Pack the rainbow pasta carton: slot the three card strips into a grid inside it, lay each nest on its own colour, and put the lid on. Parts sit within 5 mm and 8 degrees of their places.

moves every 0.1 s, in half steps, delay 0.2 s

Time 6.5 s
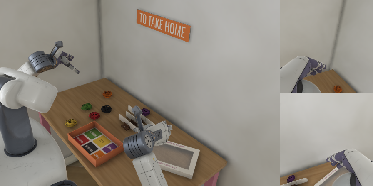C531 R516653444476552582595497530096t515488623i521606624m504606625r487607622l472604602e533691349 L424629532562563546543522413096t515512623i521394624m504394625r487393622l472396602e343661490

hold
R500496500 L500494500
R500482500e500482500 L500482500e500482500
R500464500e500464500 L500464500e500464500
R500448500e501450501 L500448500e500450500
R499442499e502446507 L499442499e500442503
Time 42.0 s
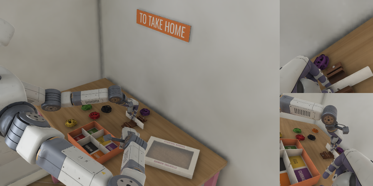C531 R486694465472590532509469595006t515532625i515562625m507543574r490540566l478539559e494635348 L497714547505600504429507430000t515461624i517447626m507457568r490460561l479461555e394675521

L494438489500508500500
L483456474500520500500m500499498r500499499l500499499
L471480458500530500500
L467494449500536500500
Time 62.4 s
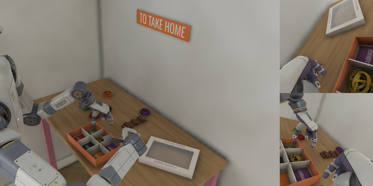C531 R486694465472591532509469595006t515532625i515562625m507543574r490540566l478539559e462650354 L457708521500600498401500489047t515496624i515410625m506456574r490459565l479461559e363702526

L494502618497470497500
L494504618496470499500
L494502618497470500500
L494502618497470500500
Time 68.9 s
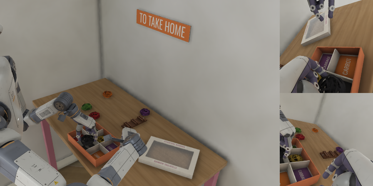C531 R486694465472591532509469595006t515532625i515562625m507543574r490540566l478539559e462650354 L443710489500600493400500503041t515492624i515417625m506456567r490459559l478460554e352704517

L503524503
L503516503
L501516501
L497524497
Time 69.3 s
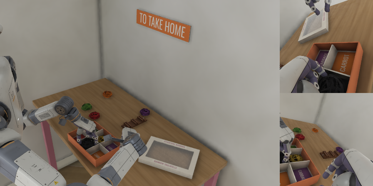C531 R486694465472591532509469595006t515532625i515562625m507543574r490540566l478539559e462650354 L443716490500600493400500503041t515492624i515417625m506456567r490459559l478460554e349704517

L497526497
L499522499
L500512500
hold
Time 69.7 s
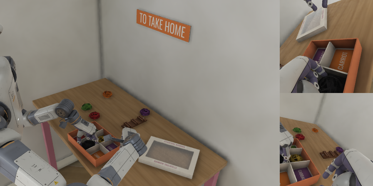C531 R486694465472591532509469595006t515532625i515562625m507543574r490540566l478539559e462650354 L443720489500600493400500503041t515492624i515417625m506456567r490459559l478460554e347704517

hold
hold
Lt500497500i500503500
Lt499500500i500501500
Lt500502500i500498500
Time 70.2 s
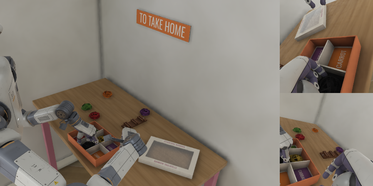C531 R486694465472591532509469595006t515532625i515562625m507543574r490540566l478539559e462650354 L443721489500600493400500503041t515492624i515417625m506456567r490459559l478460554e346704517

Lt500502500i500498500
hold
hold
L500494500t500504500i500497500
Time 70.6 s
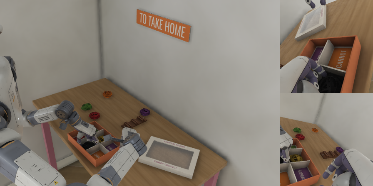C531 R486694465472591532509469595006t515532625i515562625m507543574r490540566l478539559e462650354 L443721489500600493400500503043t515494624i515415625m506456567r490459559l478460554e346704517

L500484500
L500472500
L500464500t501502500
L500454508500498500500t501501500
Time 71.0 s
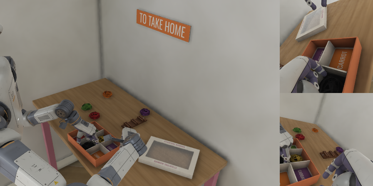C531 R486694465472591532509469595006t515532625i515562625m507543574r490540566l478539559e462650354 L443719489500600493400500503048t515497624i515412625m506456567r490459559l478460554e347704517

L498442523500494500500t500499500i500498500m500500503r500500502l500500502
L497448554499490501500t500498500m500500505r500501504
L494472588499484501500i500499500m500500506r500501505
L494494615500480500500r500501503l500500502
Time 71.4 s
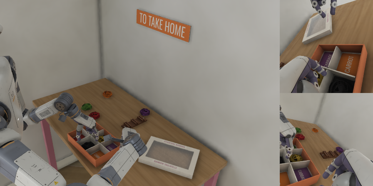C531 R486694465472591532509469595006t515532625i515562625m507543574r490540566l478539559e462650354 L443709492500600493400500500049t515497624i515411625m506456568r490459561l478460555e351704518

L491502627500476500500r500500502
L493504625501476501500m500500501r500500502l500500502
L494504624501476501500m500500501
L494504624500476500500l501501502
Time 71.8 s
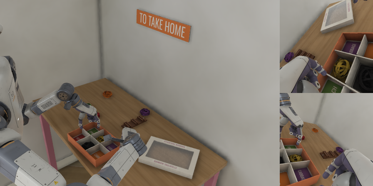C531 R486694465472591532509469595006t515532625i515562625m507543574r490540566l478539559e462650354 L442708514501600492401500486048t515496624i515410625m506456573r490460565l478460557e348702526

L493504622500476500500l501501502
L493502622501476499500
L494502618503478500500
L494502599501482501500
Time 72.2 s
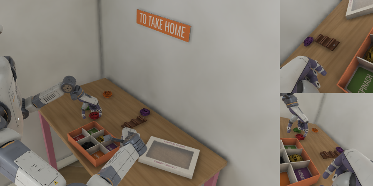C531 R486694465472591532509469595006t515532625i515562625m507543574r490540566l478539559e462650354 L440708539502600493405500470048t515496624i515410625m506456574r490460566l479461559e344699533

L497502575500486500500
L498500544500490500500
L498500520
hold
